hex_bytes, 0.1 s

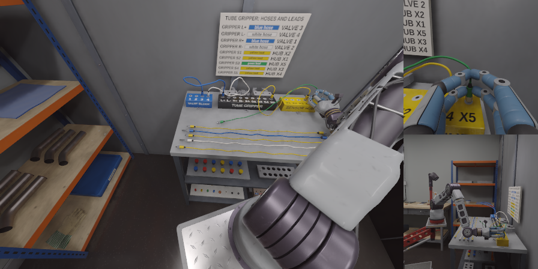R 649 406 680, 6 -6 100, 99 -10 -7, 0, tips 19 -4 146, 18 5 145, -18 8 146, -18 -14 145. Camera 501, 0 74 68, 100 0 0

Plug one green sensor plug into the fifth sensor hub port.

7E18017FF800800800FFF800800800800800800800800800800800800
